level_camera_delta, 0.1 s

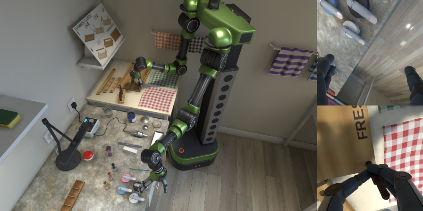R -166 1155 1308, 12 99 -3, 94 -13 -32, 0, tips 0 -6 142, 12 3 144, -12 14 148. L -27 1146 442, -25 88 -41, 93 33 15, 126, tips 0 75 145, 12 -74 147, -12 -74 147. Base. Camera 1219, 0 73 68, 100 0 0

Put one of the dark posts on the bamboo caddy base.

R499501496499500500500t500521488i500487493m500472486 L500500500 B500500500
